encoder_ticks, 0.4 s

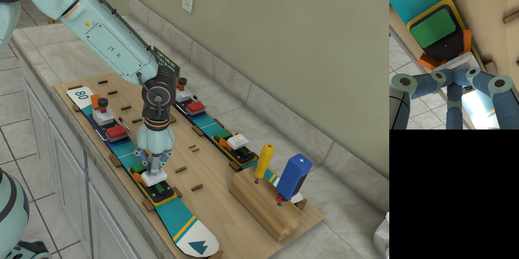R joints 32 14 114 6 46 23, 350 -222 86, 0 0 -100, 52 -86 0, 0, tips 0 -8 144, 6 5 144, -6 4 144. Torso joints 279. Base. Camera -25 -763 750, 53 58 -62, 80 -59 13
2415,2202,3346,2116,2572,2308,0,0,-8,144,6,5,144,-6,4,144,279,0,0,2048

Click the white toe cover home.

2415,2209,3347,2116,2566,2307,21,0,13,131,-20,-12,122,19,-11,122,278,0,0,2048
